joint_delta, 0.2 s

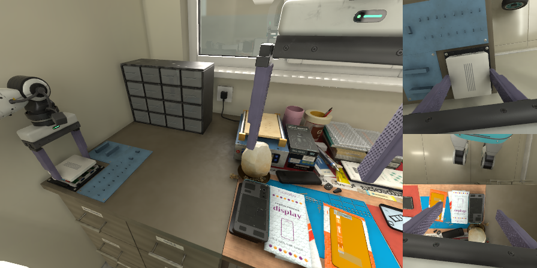R joints 138 10 -99 81 -44 98 -110, 372 -2 286, 0 0 -100, 0 100 0, 128. L joints 115 98 -104 89 -94 101 -91, 318 616 44, 0 0 -100, -99 -14 0, 92. Torso joints 199. Base. Camera 149 41 429, 75 39 -53, 46 -89 0

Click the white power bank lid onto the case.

R500500500499500501500500 L510505477504498485500490 B500500500
